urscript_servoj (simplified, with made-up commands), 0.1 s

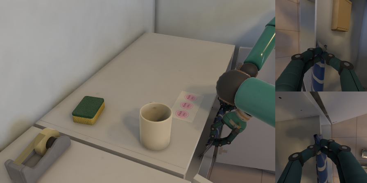R joints -50 129 53 125 -125 56 83, 438 -353 567, 25 -20 -95, -97 1 -26, 0, tips 0 -10 146, 12 5 147, -12 5 147. L joints 133 5 -110 93 -111 80 126, 438 -112 563, 49 18 -85, 87 -1 50, 0, tips 0 9 146, 12 -5 147, -12 -6 146. Torso joints 229. Camera 379 724 1307, 36 -76 -55, -91 -42 -1
right: servoj([-0.8801, 2.2447, 0.9202, 2.1753, -2.1884, 0.9854, 1.4425])
right: rq_move(255)
right: set_thumb([0.000, -0.010, 0.146])
right: set_index([0.012, 0.005, 0.147])
right: set_middle([-0.012, 0.005, 0.147])
left: servoj([2.3260, 0.0837, -1.9181, 1.6157, -1.9383, 1.3948, 2.2042])
left: rq_move(255)
left: set_thumb([0.000, 0.009, 0.146])
left: set_index([0.012, -0.005, 0.147])
left: set_middle([-0.012, -0.006, 0.146])
set_torso([0.229])

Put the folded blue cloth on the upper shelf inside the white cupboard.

right: servoj([-0.9073, 2.2817, 0.8809, 2.0963, -2.2916, 0.8544, 1.5047])
right: set_thumb([0.000, 0.005, 0.140])
right: set_index([0.012, -0.004, 0.143])
right: set_middle([-0.012, -0.007, 0.142])
left: servoj([2.2870, 0.0620, -1.9697, 1.5337, -2.0048, 1.3632, 2.1967])
left: set_thumb([0.000, -0.004, 0.140])
left: set_index([0.012, 0.005, 0.142])
left: set_middle([-0.012, 0.001, 0.143])
set_torso([0.228])
